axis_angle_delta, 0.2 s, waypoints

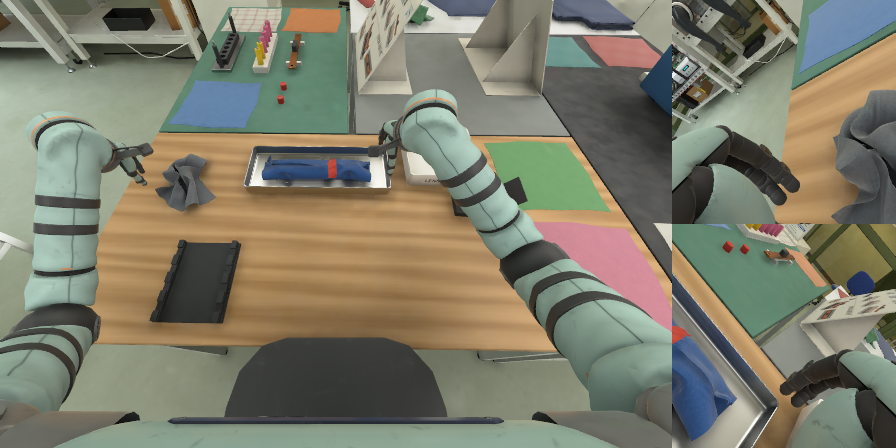R 564 -116 937, 8 1 -100, 99 9 8, 74, tips 13 -4 105, 18 82 105, 3 82 105. L 526 452 910, 2 2 -100, -82 -57 -3, 26, tips 13 -20 104, 18 -59 106, 3 -59 105. Base. Head 0 52. Camera 134 1 1349, 51 0 -86, 0 -100 0

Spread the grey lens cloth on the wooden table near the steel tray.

right position: 0.0 0.0 0.0; gripper: 7.4; thumb: 0.0 0.0 0.0; index: 0.0 0.0 0.0; middle: 0.0 0.0 0.0
left position: 0.4 -0.1 -0.7; rotation: 0.07 -0.07 1.00 6.5; gripper: 2.6; thumb: 0.0 0.0 0.0; index: 0.0 0.0 0.0; middle: 0.0 0.0 0.0
